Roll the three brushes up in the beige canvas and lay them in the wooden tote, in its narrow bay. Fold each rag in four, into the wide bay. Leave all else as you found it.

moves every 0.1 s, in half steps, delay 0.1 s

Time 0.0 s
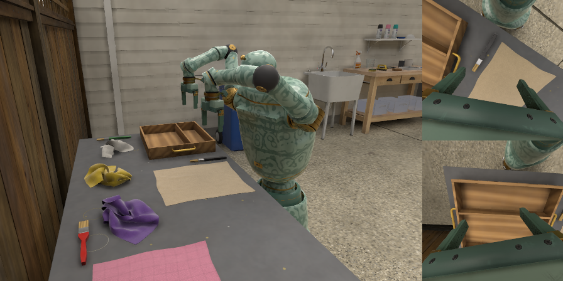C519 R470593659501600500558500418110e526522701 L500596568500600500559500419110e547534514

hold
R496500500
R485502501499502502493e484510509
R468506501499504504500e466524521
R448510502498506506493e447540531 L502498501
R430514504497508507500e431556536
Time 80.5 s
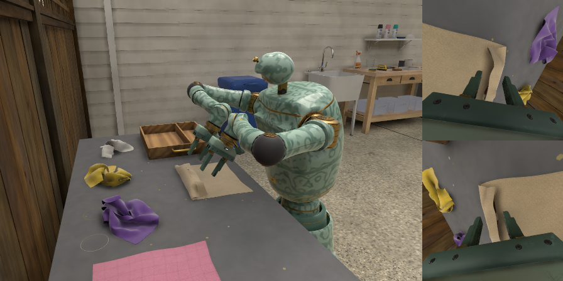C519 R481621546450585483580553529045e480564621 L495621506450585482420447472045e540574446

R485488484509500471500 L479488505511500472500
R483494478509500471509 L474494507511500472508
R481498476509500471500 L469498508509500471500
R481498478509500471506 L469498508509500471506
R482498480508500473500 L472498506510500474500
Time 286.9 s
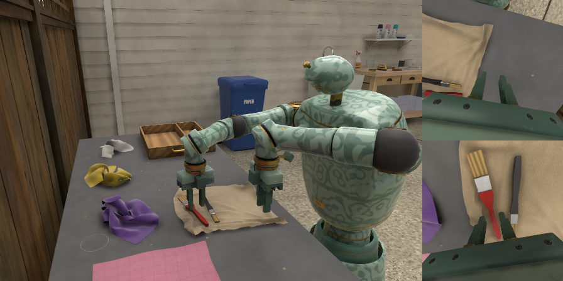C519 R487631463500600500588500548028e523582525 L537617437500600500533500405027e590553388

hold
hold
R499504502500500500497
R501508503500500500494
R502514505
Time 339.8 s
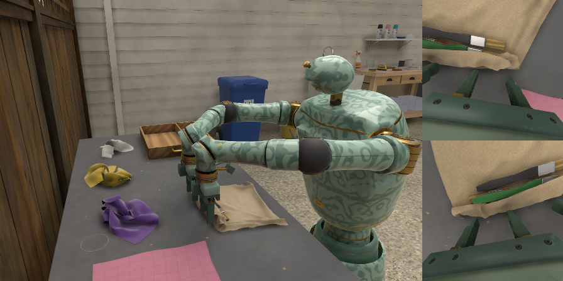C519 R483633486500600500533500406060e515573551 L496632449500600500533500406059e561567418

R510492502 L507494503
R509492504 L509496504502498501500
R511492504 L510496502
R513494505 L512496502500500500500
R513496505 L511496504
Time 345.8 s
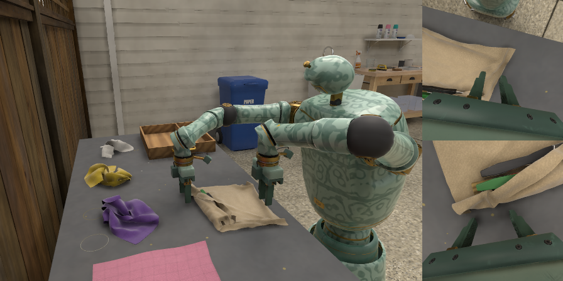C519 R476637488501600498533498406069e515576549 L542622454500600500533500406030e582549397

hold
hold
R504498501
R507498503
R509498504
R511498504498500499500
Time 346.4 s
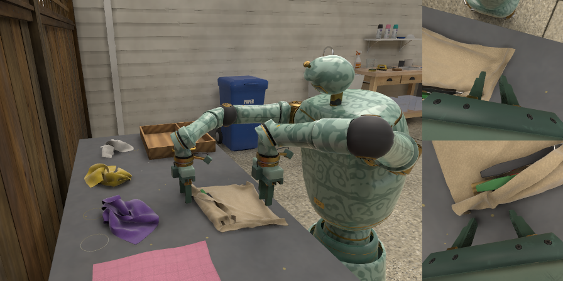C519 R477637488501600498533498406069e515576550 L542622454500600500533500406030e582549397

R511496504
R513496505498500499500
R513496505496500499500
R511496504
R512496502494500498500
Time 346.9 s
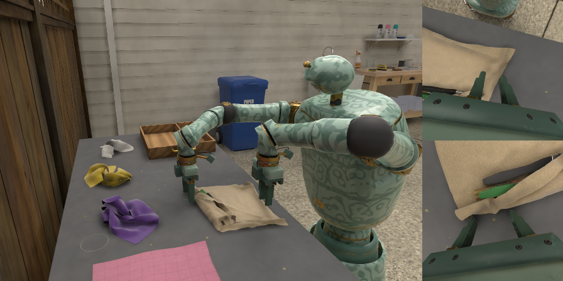C519 R480636489501600497533496406069e514576554 L542622454500600500533500406030e582549397

R512496502493500497500
R511496504493500497500
R511494504491500496497
R511494504491500496496
R511494504491498496500
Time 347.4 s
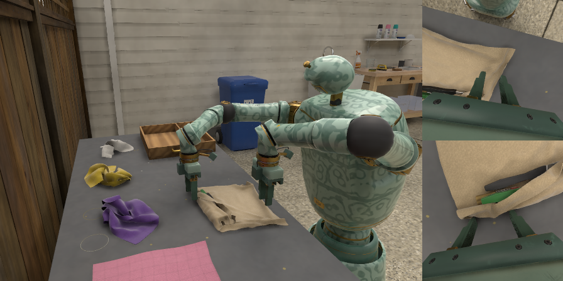C519 R482636490503599490533490406066e514576559 L542622454500600500533500406030e582549397

R511494504493500497503
R511496504493500497500
R513496505493500497500
R513496505493500497500
R511494504494500498500
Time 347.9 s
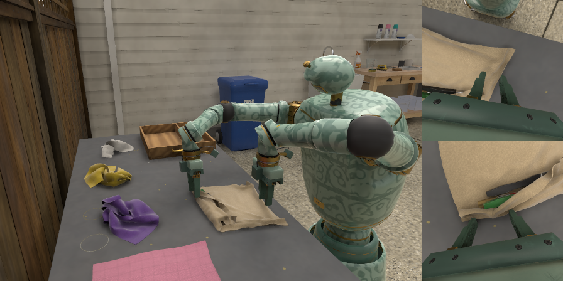C519 R485635491506598483533482407068e514577565 L542622454500600500533500406030e582549397

R511496504496500499500
R511498504496500499500
R513498505
R514498503498500499500
R511498504
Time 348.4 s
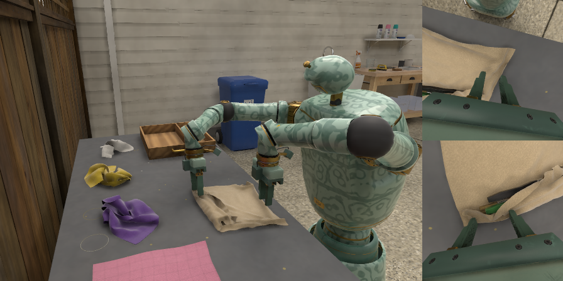C519 R488634492507598479532478408068e514577569 L542622454500600500533500406030e582549397

R511498504
R513498505
R514498503
R511498504
R511500504
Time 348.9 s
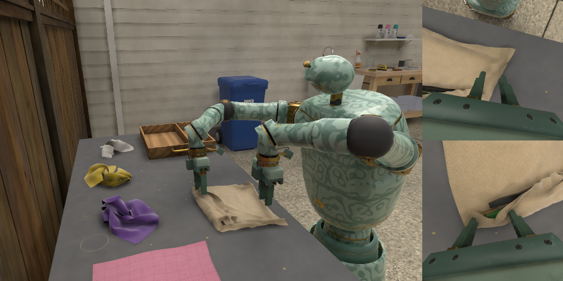C519 R491634493507597479532478408068e514577572 L542622454500600500533500406030e582549397

R511500504
R514498503
R514498503
R513498505
R511500504
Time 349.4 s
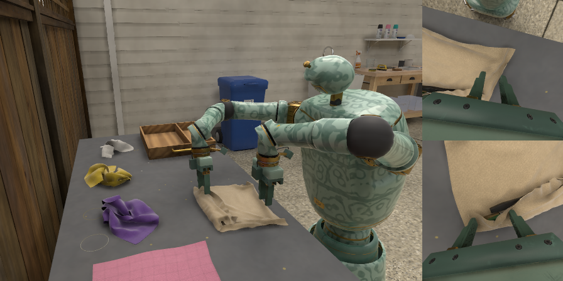C519 R494634494507597479532478408068e514577574 L542622454500600500533500406030e582549397

R511500504
R513500505
R513500505502500501500
R514500503
R514500503502500501500
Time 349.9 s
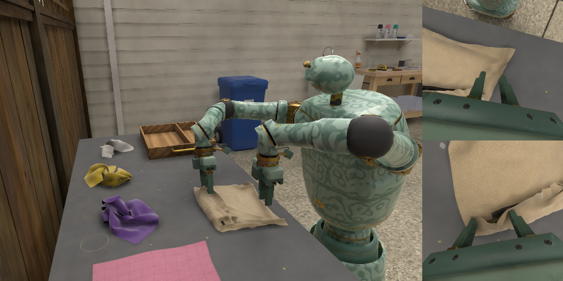C519 R497634495507598479532478408068e515576575 L542622454500600500533500406030e582549397

R511498504502500501500
R511498504
R511500504502500501500
R513500505504500501500
R514500503
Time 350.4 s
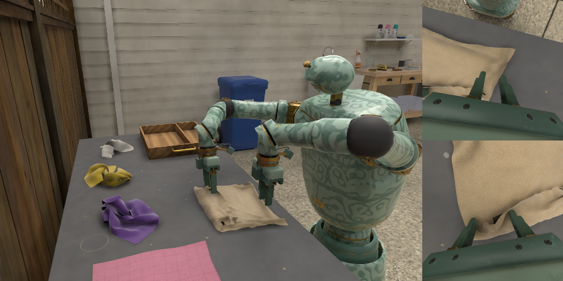C519 R500634496506598481532480408068e515576576 L542622454500600500533500406030e582549397

R514498503
R511500504502500501500
R511500504
R510500502
hold
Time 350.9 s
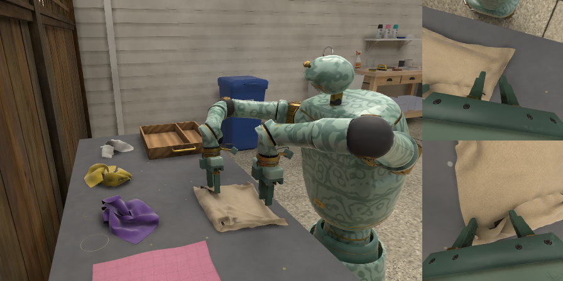C519 R503635497505598483533482407068e515575577 L542622454500600500533500406030e582549397

hold
R502498501502500501497
R504494501
R507488503504500500493 L504500500
R515478506506500500500 L509502499
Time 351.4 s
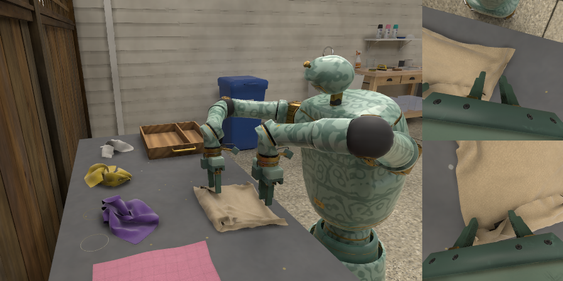C519 R503634497505599484533483407065e515574577 L542622454500600500533500406030e582549397

R522468508507500503493 L511502500
R531464509511500504500 L513504501
R536468512512500502493 L515506499500502500500
R544478513510500502500 L519512501
R553490513508500501493 L521514501500500500497
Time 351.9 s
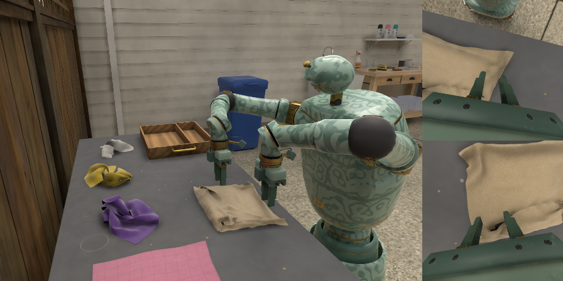C519 R509627499503600491533491406045e516567576 L544623454500600500533500406030e583549396

R559502514508500501500 L522516504
R565510516506500500493 L524518505
R565514516504500501500 L524518505
R565514516504500501497 L524518505
R559514514504500500500 L522516504
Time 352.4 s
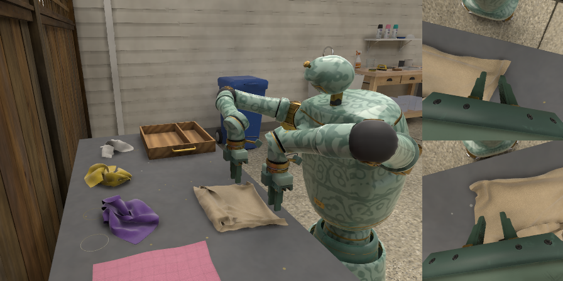C519 R524628504501600497533497406031e517563577 L550628455500600500533500406027e583551395

R551512511504500500500 L518514503
R538508508 L514510503
R524504505502500501500 L507504503
R512502502 L504502501
hold
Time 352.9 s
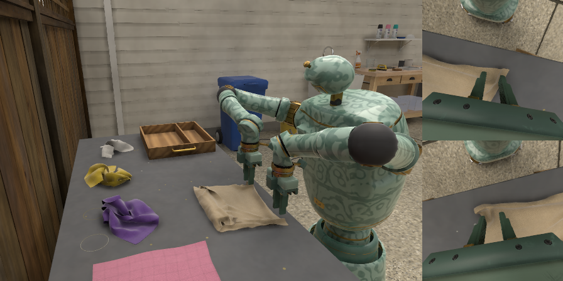C519 R536631506500600500533500405028e517561574 L554631456500600500533500406027e583552395

hold
hold
R500502500 L501502498
R499508502 L501506498
R501512503 L501512496
R502516501 L501518496
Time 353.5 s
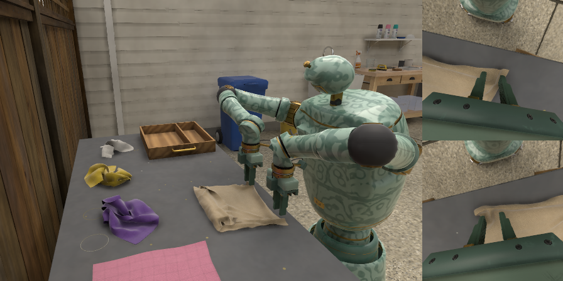C519 R536632507500600500533500405028e517562574 L554632456500600500533500406027e583553394

R502518501500498500500 L501520496
R502518501 L501518496
R501512503 L500514496
R502508501 L501510496
R502504501500500500497
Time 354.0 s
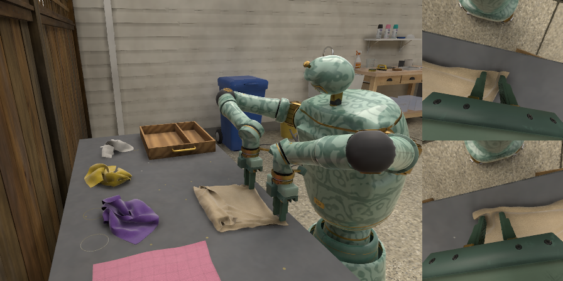C519 R536636507500600500534500406028e516565574 L554637455500600500533500406027e582556394

R502502501
hold
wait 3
R500500500 L500500500
R500502500 L500502500
R502504501 L502504501
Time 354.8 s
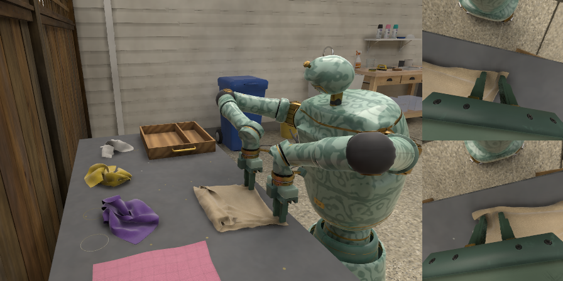C519 R536637507500600500533500406025e516565574 L554637454500600500533500406027e582556393

R502504501 L502504501
R500504500 L502504501
R500504500 L500504500
R502504501 L500504500
R502504501 L502504501
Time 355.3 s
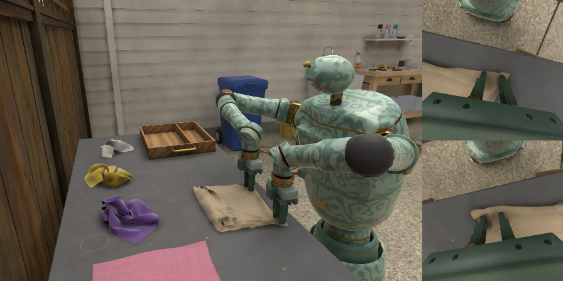C519 R536639507500600500533500406025e516566574 L554639454500600500533500406027e582557393

R502504501 L502504501
R502506501 L502504501
R502504501501500498496 L502504501500500500493
R501504498 L501504503
R501504498500500500493 L500504504500500500496
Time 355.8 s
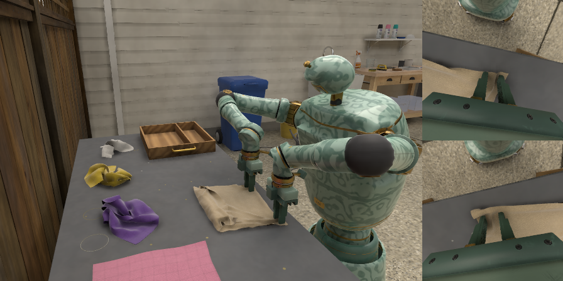C519 R536639507500600501533500406022e515566574 L554639454500600500533500406020e581557393

R501504498
R503504499500500500493 L499504502500500500496
R503504497 L499504502
R501504496498500499496 L499504504500500500495
R501504496
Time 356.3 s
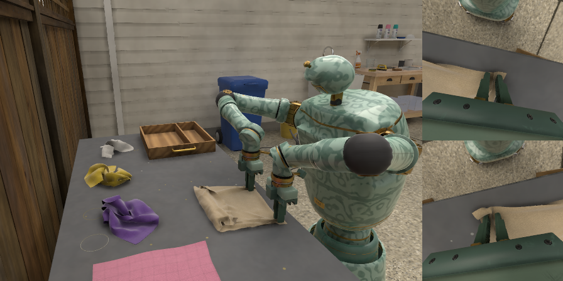C519 R537639506500600501534501406007e515566573 L553639455500600500533500406007e581557394

R501504498500500500497 L500502504500500500497
R501504496 L500504504
L499504504500500500497
hold
R503502499501500498497
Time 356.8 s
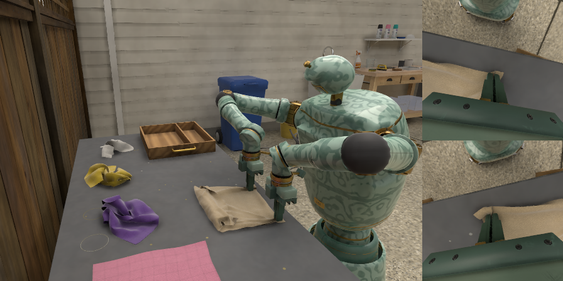C519 R537639505500600500534500406002e515566572 L553639456500600500533500406002e580557395

L501504503500500500504
hold
R500502500498500499504
L500504500
hold
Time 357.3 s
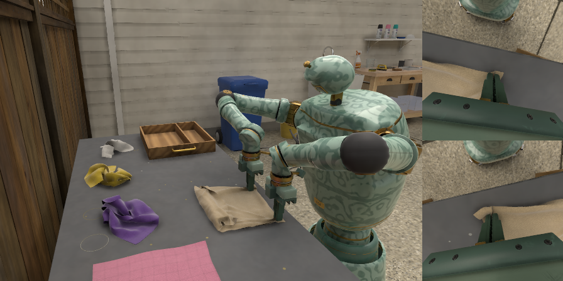C519 R537639505501600500534500406002e515566572 L553639456500600499533499406002e580557395

hold
R500500500 L500500500
R497496501 L498496499
R494486500499502502500 L496488499502500501500
R493478497 L496478499
R491470496 L494472498
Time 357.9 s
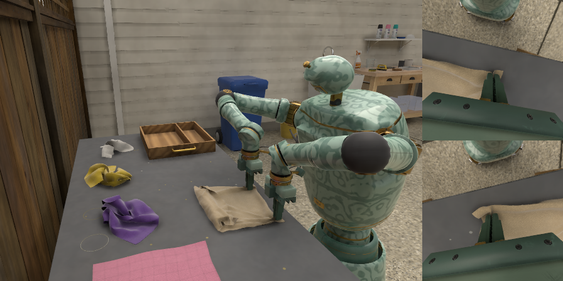C519 R536636505500600500533500406002e516565573 L552637456500600500533501406002e581556394

R488468498 L491468496
R484464496 L486466497
R482464496 L484464496
R481464495 L481464495
R476464495 L476464495
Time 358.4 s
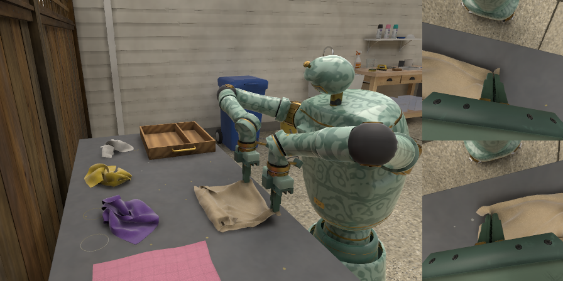C519 R532629504500600500533500406002e517560573 L549629455500600501533501406002e583552395

R474462495 L474464495
R472464494 L474464495
R472466494 L472466494
R471468493 L471468493
R469468492 L469468492
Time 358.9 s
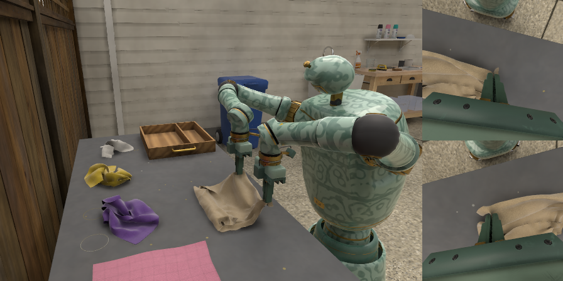C519 R525619502500600500533500406002e518556574 L542620453500600501533501406002e584548396

R469468492499500502500 L469468492
R469470492 L469470492
R467472492 L467472492
R465476491 L463476490
R463480490 L461482490
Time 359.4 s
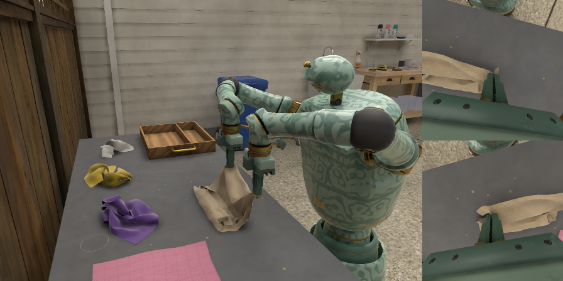C519 R516612500500600500533500406002e519553572 L533612451500600501533501406002e583545398

R461484490 L460486491
R459486491 L459486491
R457488490 L459488489
R457490488 L459488489
R459494489 L459492489
